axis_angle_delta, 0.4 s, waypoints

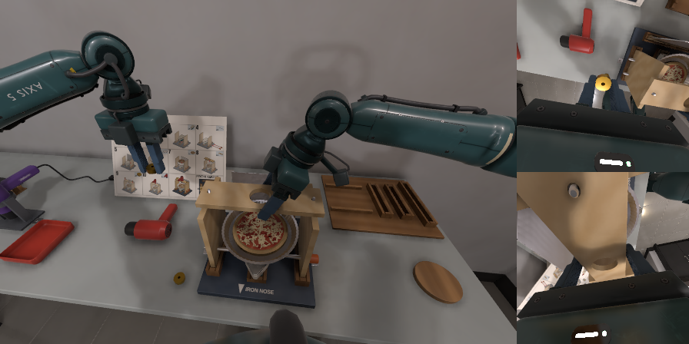R 415 28 992, -1 43 -90, -100 -1 0, 76. L 435 277 1042, -1 0 -100, 0 -100 0, 25. Base. Camera 115 10 1297, 78 9 -61, 11 -99 0

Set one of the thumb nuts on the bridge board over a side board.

right position: 0.0 -1.1 1.9; rotation: 0.02 -0.05 1.00 1.0; gripper: 9.7
left position: -0.5 -9.9 0.3; rotation: -0.96 0.20 0.21 0.1; gripper: 1.8
base: 0.0 0.0 0.0
